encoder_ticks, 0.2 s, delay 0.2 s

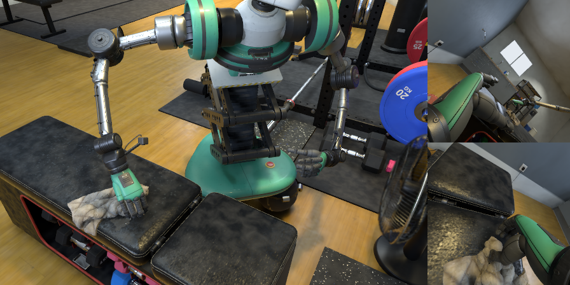R joints -35 77 24 97 105 -30 -40, 432 -470 498, -11 2 -99, 92 38 -9, 38, tips 15 20 124, 21 73 125, 4 73 125, -12 74 121, -28 76 109. L joints 15 40 -39 85 -8 62 113, 388 76 568, -21 -96 17, -95 16 -29, 96, tips 15 12 123, 21 -106 124, 4 -106 125, -13 -107 122, -28 -104 102. Torso joints 58. Camera 1169 -402 1268, -78 19 -59, 23 97 1
1655,2924,2320,3153,3238,1711,1590,38,15,20,124,21,73,125,4,73,125,-12,74,121,-28,76,109,2222,2503,1608,3013,1962,2758,3336,96,15,12,123,21,-106,124,4,-106,125,-13,-107,122,-28,-104,102,58

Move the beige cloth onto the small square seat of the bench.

1759,2971,2155,3112,3328,1772,1526,38,15,20,124,21,73,125,4,73,125,-12,74,121,-28,75,109,2222,2503,1608,3014,1962,2758,3336,96,15,12,123,21,-106,124,4,-106,125,-13,-107,122,-28,-104,102,58
